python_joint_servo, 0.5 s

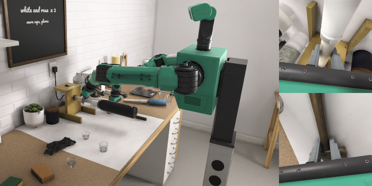R joints 75 31 -106 72 85 -64 43, 669 -229 16, -1 0 -100, 0 100 0, 20. L joints 85 3 -112 55 76 -41 66, 809 -47 132, 49 -22 -84, 4 97 -23, 25. Torso joints 764. Base. Camera -154 1353 796, 35 -88 -33, -92 -39 7
right.servo_j([1.317, 0.546, -1.845, 1.249, 1.480, -1.123, 0.753])
right.gripper.move(0.020)
left.servo_j([1.482, 0.061, -1.954, 0.965, 1.335, -0.720, 1.150])
left.gripper.move(0.025)
torso.move(0.764)
base.move(0.000, 0.000, 0.000)

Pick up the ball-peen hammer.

right.servo_j([1.370, 0.586, -1.814, 1.324, 1.498, -1.185, 0.770])
right.gripper.move(0.000)
left.servo_j([1.482, 0.061, -1.954, 0.965, 1.336, -0.720, 1.146])
left.gripper.move(0.000)
